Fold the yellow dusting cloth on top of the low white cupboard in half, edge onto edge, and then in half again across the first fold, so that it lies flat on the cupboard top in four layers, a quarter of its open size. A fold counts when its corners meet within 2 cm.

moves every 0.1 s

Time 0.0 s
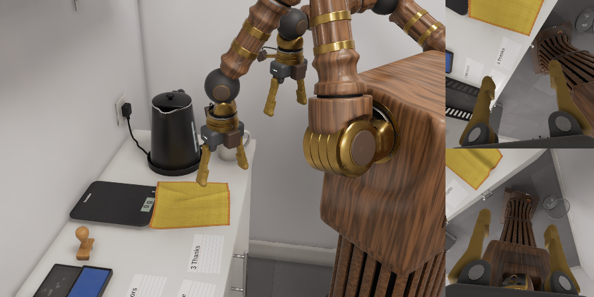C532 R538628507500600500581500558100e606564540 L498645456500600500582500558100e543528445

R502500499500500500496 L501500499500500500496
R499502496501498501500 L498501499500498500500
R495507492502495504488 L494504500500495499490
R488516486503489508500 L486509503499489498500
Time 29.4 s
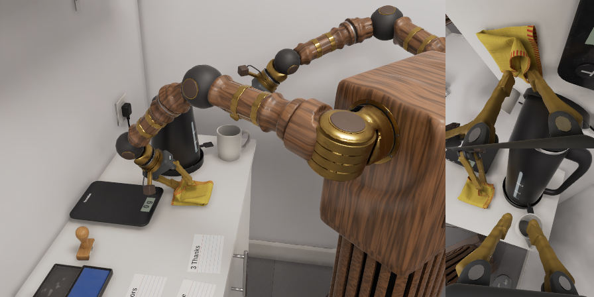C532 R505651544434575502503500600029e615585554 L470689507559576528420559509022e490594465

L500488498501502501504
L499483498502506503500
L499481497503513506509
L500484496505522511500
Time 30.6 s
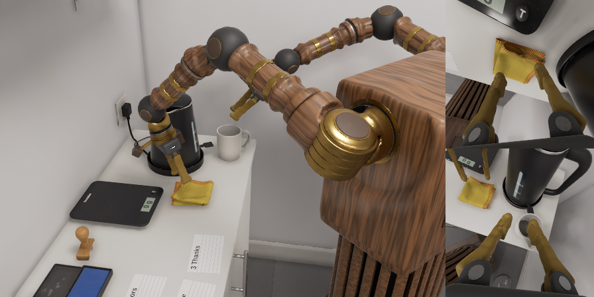C532 R505651544434575502503500600029e615585554 L468680505527596498457514589054e503577473

L499495496507540518506
L499495496507538518500
L499495497506534516500
L499496497505526513500
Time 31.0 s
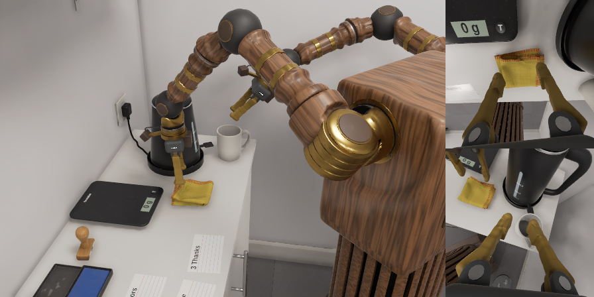C532 R505651544434575502503500600029e615585554 L467679504505600499499501600060e510568474

L500497498503518508500
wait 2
L501499498
L501499498500500500500
hold
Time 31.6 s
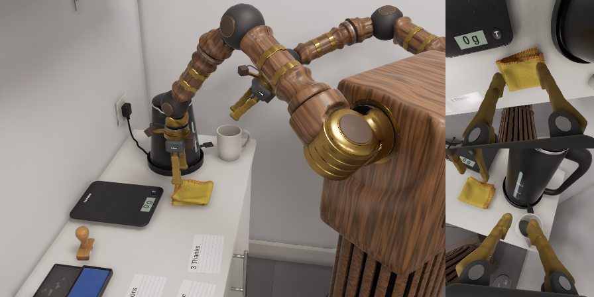C532 R505651544434575502503500600029e615585554 L467678504500600500511500599060e511565473

L501499499501500500489
L502500502
L504501506502500500469
L506503510504500500500
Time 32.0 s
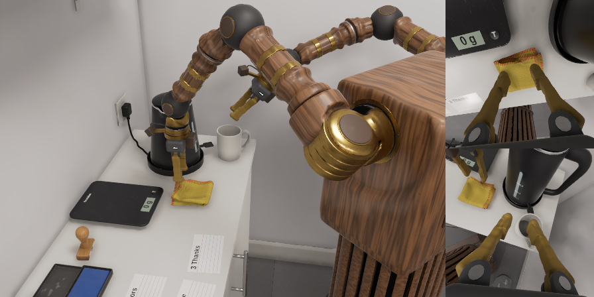C532 R505651544434575502503500600029e615585554 L468679505500600502511498599031e511565473

L507504514505500500469
L507505515505500500500
L508507517506500500483
L509513520507500500500
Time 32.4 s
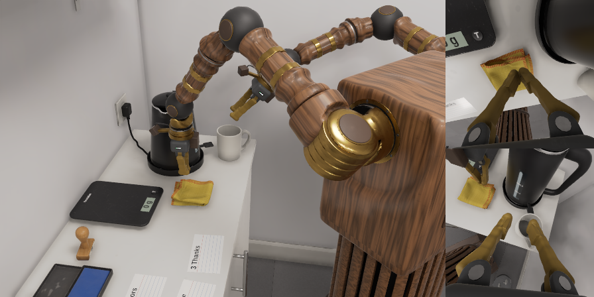C532 R505651544434575502503500600029e615585554 L470681512500600508511492599000e510566473

L508518522508500499500
L507522521508500499500
L505523516506500499500
L504521509504500500500
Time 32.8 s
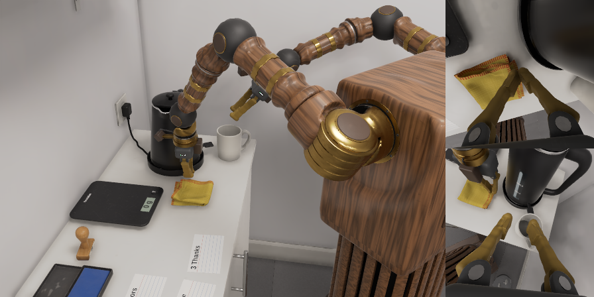C532 R505651544434575502503500600029e615585554 L472689519502599516511484598000e507573474

L502517503
L501513499
L500509498
L498504498
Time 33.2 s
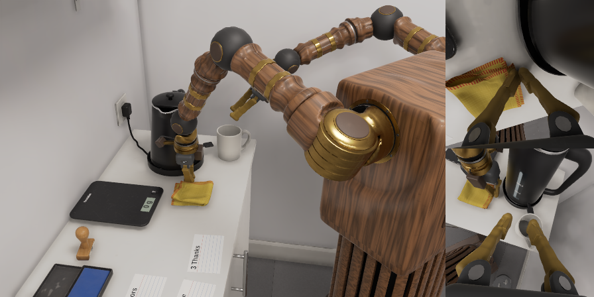C532 R505651544434575502503500600029e615585554 L472694520502599517511483598000e505577475

L496501498
L493499497
L493499497
L494498497
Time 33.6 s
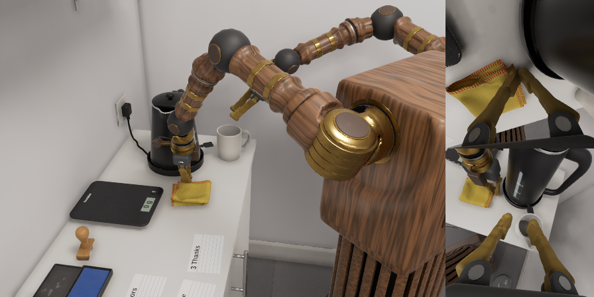C532 R505651544434575502503500600029e615585554 L470694520502599517511483598000e504578475

L497495498
L499487499
L500481497500500500516
L499478490497500501500
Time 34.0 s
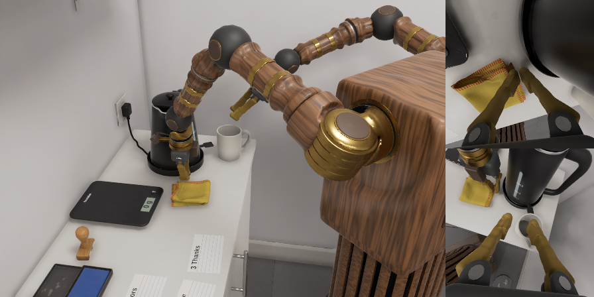C532 R505651544434575502503500600029e615585554 L469690519502599517511483598008e505576474

L497480480494499501540
L494484468490499501531
L493488462489500501532
L493492464489500501500
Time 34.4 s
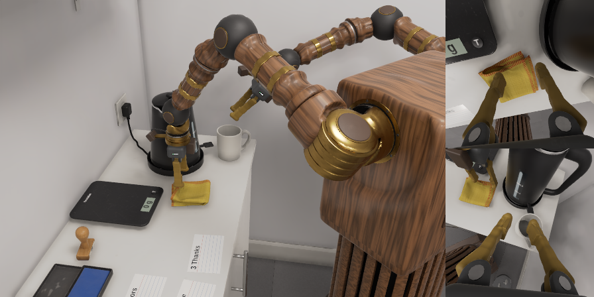C532 R505651544434575502503500600029e615585554 L467684509500600506511494599062e508570473

L496494474492500501500
L498497485
L500498493
hold
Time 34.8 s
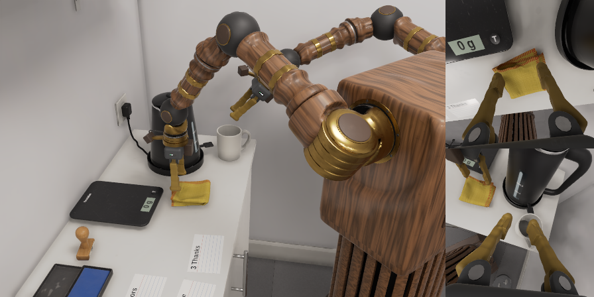C532 R505651544434575502503500600029e615585554 L466684504499600500511500599062e509569474

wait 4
L500499499
hold
hold
hold
L501505497500500500488
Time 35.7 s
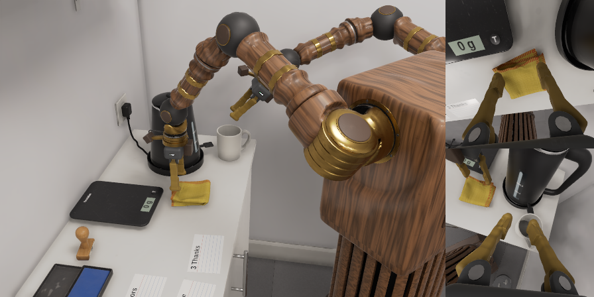C532 R505651544434575502503500600029e615585554 L465684504499600500511500599062e509569474

L501512496
L501519495
L500521495500500499505
L500517496
